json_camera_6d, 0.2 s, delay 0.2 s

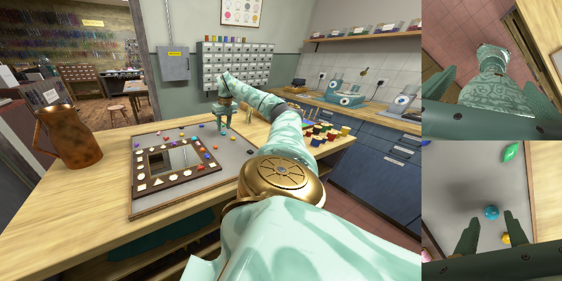R 65 -66 706, 0 85 52, 91 -21 34, 40. L -294 64 -37, 0 85 52, 38 -49 79, 110. Base. Head -68 32. Camera 1427, 0 -85 -52
{"right": {"position": [0.065, -0.066, 0.706], "rotation": [-0.405, -0.478, 0.780, 0.915, -0.212, 0.345], "gripper": 0.040}, "left": {"position": [-0.294, 0.064, -0.037], "rotation": [-0.925, -0.198, 0.324, 0.380, -0.485, 0.787], "gripper": 0.110}, "base": [0.000, 0.000, 0.000], "head": [-1.179, 0.550]}

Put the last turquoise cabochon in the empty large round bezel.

{"right": {"position": [0.065, -0.063, 0.709], "rotation": [-0.404, -0.480, 0.778, 0.915, -0.214, 0.343], "gripper": 0.040}, "left": {"position": [-0.294, 0.064, -0.037], "rotation": [-0.925, -0.198, 0.324, 0.380, -0.485, 0.788], "gripper": 0.110}, "base": [0.000, 0.000, 0.000], "head": [-1.177, 0.550]}
